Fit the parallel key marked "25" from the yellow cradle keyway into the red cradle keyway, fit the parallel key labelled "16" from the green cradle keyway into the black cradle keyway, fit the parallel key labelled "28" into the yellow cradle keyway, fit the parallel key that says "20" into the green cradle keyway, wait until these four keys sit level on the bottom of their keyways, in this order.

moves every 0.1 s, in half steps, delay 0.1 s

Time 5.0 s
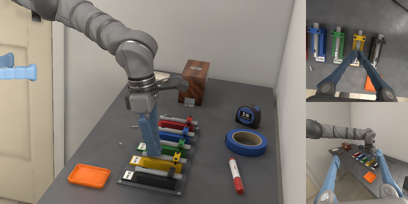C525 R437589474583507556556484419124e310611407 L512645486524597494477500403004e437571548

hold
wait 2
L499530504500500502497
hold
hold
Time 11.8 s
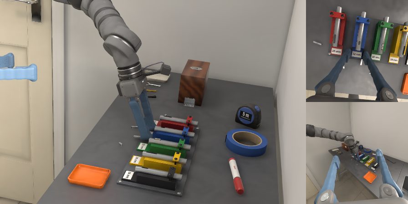C525 R437589474583507556556484419124e310611407 L508651523534594492478500402041e450575601

L467506507
L467508507
L468510505
L467504501
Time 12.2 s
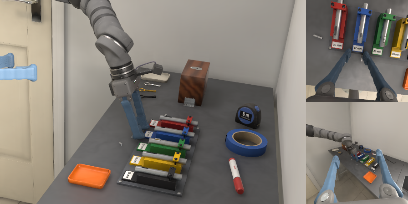C525 R437589474583507556556484419124e310611407 L503652524534594492478500402041e449575605

L473488500
L481470498500502500460
L472456492499510494500
L457456483498518490466
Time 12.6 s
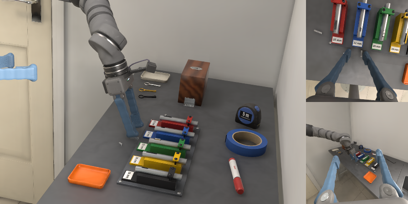C525 R437589474583507556556484419124e310611407 L499650524534594492478500403041e449575607

L444460480497522488500
L446466479497522488500
L460478486
hold
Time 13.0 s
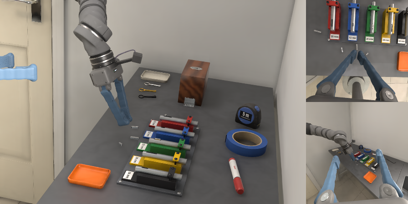C525 R437589474583507556556484419124e310611407 L491644521539591487467500406004e449572610

L491494496500504498500
hold
hold
hold
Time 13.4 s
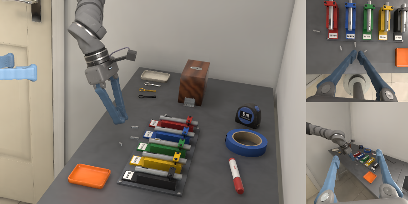C525 R437589474583507556556484419124e310611407 L489643520540591485465500406004e449571611

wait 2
L510508500501494504500
L522516499502486510500
L538526498504478518500
L548532495505470521500
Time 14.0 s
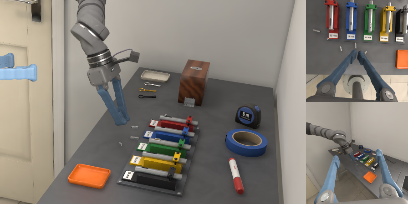C525 R437589474583507556556484419124e310611408 L491644520538592488468500405004e449571610

L548536495505470521500
L542536495504474520500
L528534498503482514500
L516530498
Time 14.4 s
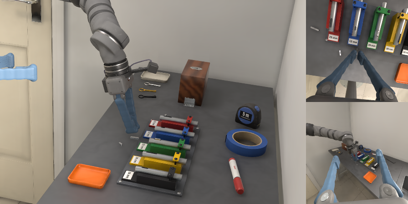C525 R437589474583507556556484419124e310611408 L498650520528596495483500401004e450573601

L506526501
L502522502
L500520502
L498520502
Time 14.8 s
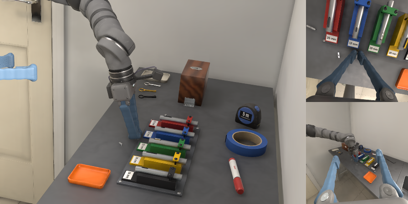C525 R437589474583507556556484419124e310611408 L499654520526596496486500401004e450575598

L498520502
L498522502
L499524504
hold
hold
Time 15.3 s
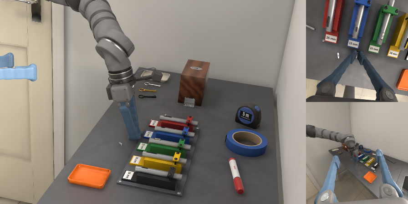C525 R437589474583507556556484419124e310611408 L499654520527596496486500401003e450576598

hold
L498524502500500500497
hold
hold
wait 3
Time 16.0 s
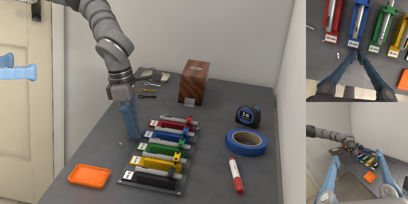C525 R437589474583507556556484419124e310611407 L499654520527596495486499401002e450576598

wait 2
L498512502
L500502500
L500494500
L498486500
L489478507500502502500
L478472513501506504500
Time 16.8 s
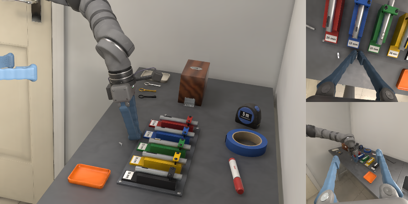C525 R437589474583507556556484419124e310611408 L499654520526596496486500401002e450576598

L467476520499512506500
L462482523496514509500
L471492519484512510500
L482498512472508510500
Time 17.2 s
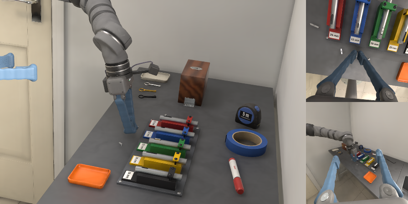C525 R437589474583507556556484419124e310611407 L495650522524597494481499402002e450573603

L493504506461504511500
L497506503456502512500
L500506502451500511500
L500506502451500511500
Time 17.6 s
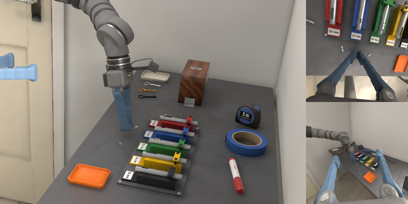C525 R437589474583507556556484419124e310611407 L493650523518596477478481404002e447578614

L500506502453500508500
L502506502461500507500
L500508502470498505500
L502508502
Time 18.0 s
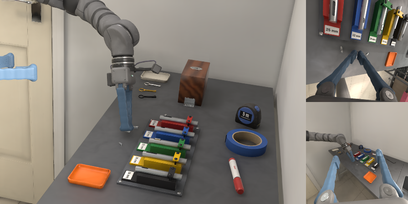C525 R437589474583507556556484419124e310611407 L493651524512588455480457412002e441587624

L500508502490500502500
L500504500494500501500
hold
hold
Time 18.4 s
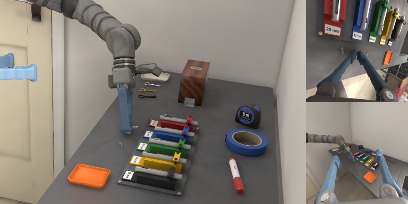C525 R437589474583507556556484419124e310611407 L493652524511585448481450415002e439590627

hold
L500500500500500500505
hold
hold
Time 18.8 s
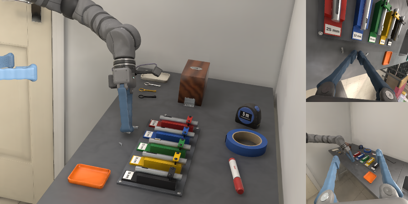C525 R437589474583507556556484419124e310611408 L493652524511584447481450416004e439590627

L500498500
hold
hold
hold
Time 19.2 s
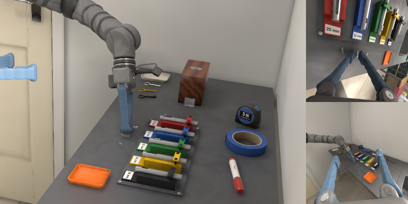C525 R437589474583507556556484419124e310611408 L493652524511584447481450416011e439590627

L498488500502500500489
L496478501505500497500
L490474500512498491500
L484478502522498487500
L478482501531496481500
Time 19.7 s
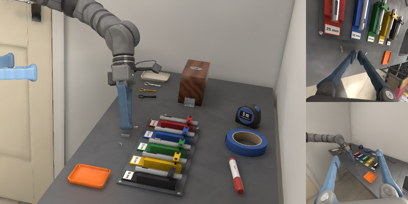C525 R437589474583507556556484419124e310611407 L493650524513585449480452414000e440588627

L474484502536496478500
L470486503539496475500
L470486503539496475500
L471486500539496475500
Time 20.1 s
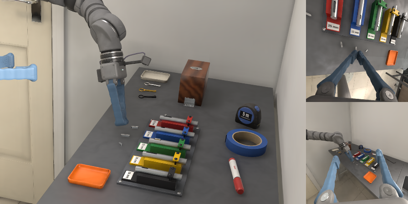C525 R437589474583507556556484419124e310611408 L489647524523591465478469407000e443583625

L474486502538496475510
L476488501532496479507
L480490502527496482500e522458450
Le515466464
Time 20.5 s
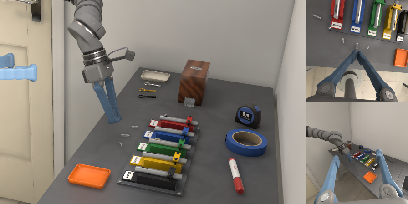C525 R437589474583507556556484419124e310611408 L484645524536592483477491403003e447576617

L494496501511498493500
hold
hold
hold
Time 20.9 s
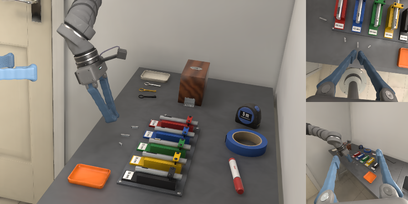C525 R437589474583507556556484419124e310611408 L483644525541591490478500402004e449572613

hold
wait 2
L514506497500496508500
L529514493501492514500
L549524489503488524500
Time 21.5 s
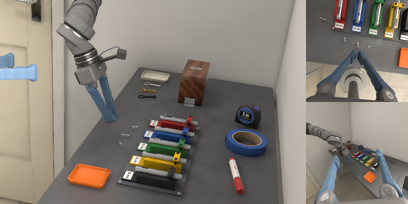C525 R437589474583507556556484419124e310611407 L483644525541591491478500402004e449571613

L559530487505486530500
L555534488504486528500
L545534490503488524500
L528530496
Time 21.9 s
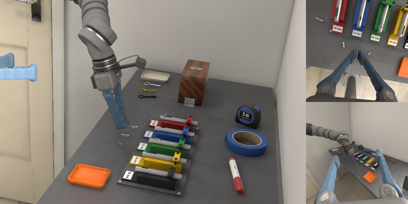C525 R437589474583507556556484419124e310611408 L491648523528596496485500401004e450573605

L516526498
L506522499
L502520500
L500518502
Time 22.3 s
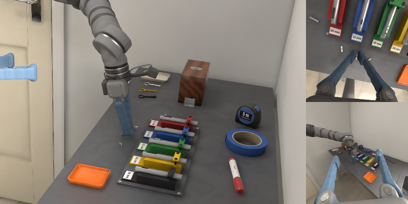C525 R437589474583507556556484419124e310611408 L494653522522598497488500401004e450575600

L500516502
L500514502
hold
hold
L500514502500498500497
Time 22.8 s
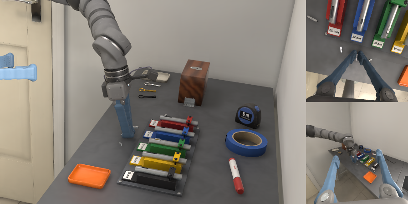C525 R437589474583507556556484419124e310611408 L494654522522597497488500401003e449576600

hold
hold
hold
hold
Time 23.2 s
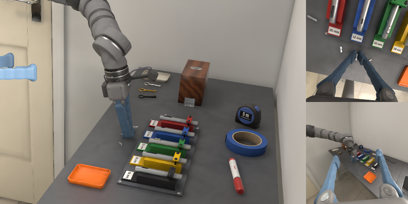C525 R437589474583507556556484419124e310611408 L494654522522597497489500401003e449576600

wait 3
L500506500
L500500500
L500494500
L502484500
L504470501499502496500
L511454506500502492500
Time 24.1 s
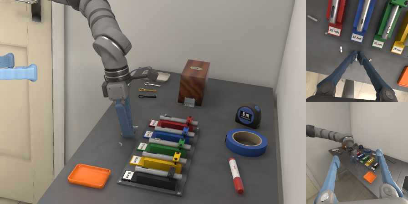C525 R437589474583507556556484419124e310611408 L495654522522597497489500401002e450576600

L524434517498504484500
L541418528497506476500
L567426544496510474500
L589448558498514480500
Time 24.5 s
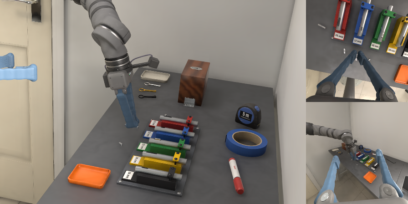C525 R437589474583507556556484419124e310611407 L498645524529596496487500401002e450571604

L601482566500514498500
L598506564503512514500
L582520554505508523500
L560522538506506525500
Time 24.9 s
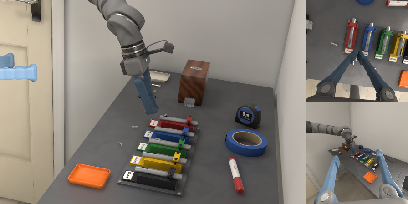C525 R437589474583507556556484419124e310611407 L512640533533594493480500402002e450568610

L536514523
L519508512
hold
hold
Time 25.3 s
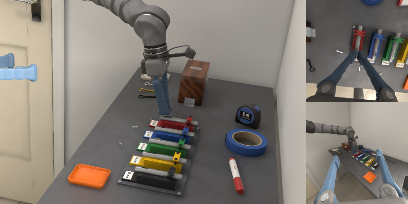C525 R437589474583507556556484419124e310611408 L519642538522597495478500402002e451568604

hold
L500500500
hold
L498506500
L498510500
L498516500
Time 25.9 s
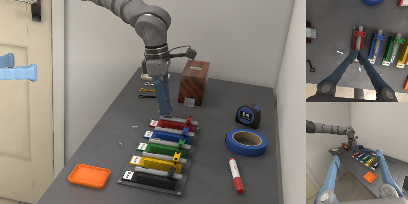C525 R437589474583507556556484419124e310611408 L520643538522597495478500402002e451568603

L498516500
L498516500
L498516502
L498520502
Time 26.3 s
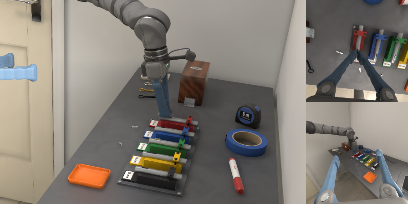C525 R437589474583507556556484419124e310611408 L520644538523597495478500402002e450569603

L498522502
L498522502500500502500
L498518500
L498514500
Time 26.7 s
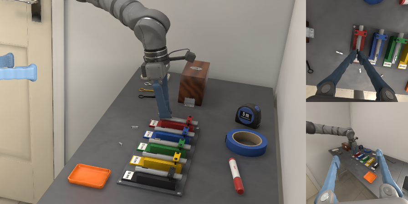C525 R437589474583507556556484419124e310611408 L520645538523597495478500402003e450570603

L502508500
L508506498
L516506497
L523506495
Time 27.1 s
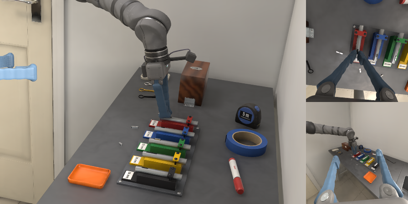C525 R437589474583507556556484419124e310611408 L520645538522597495478500402003e450569603

L525506494500500498500
L525504494497500488500
L521504495495500479500
L510504498495500479500
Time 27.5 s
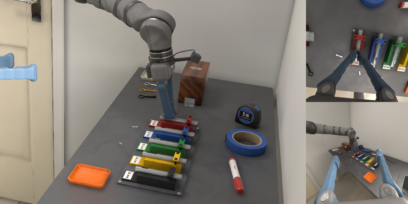C525 R437589474583507556556484419124e310611408 L523645537523597495478500402003e451570600

L502504500
L496506501
L492506502
L490506502
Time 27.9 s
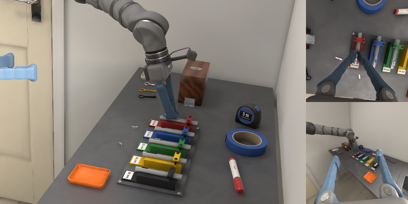C525 R437589474583507556556484419124e310611407 L525645537532595493478500402003e450571604

L488506503
hold
hold
hold
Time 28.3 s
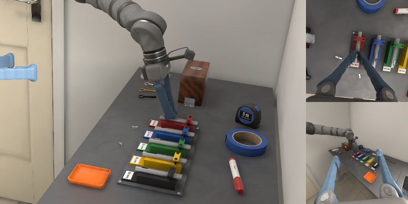C525 R437589474583507556556484419124e310611407 L524645537532594493478500402003e450571606

hold
L500500500500500500500
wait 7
L500500500500500500503
hold
hold
hold
hold
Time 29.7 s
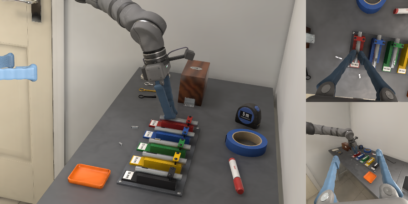C525 R437589474583507556556484419124e310611408 L524645537533594493478500402008e450571606

hold
L500488500
L500480502500500502500
L504478509
L508486517
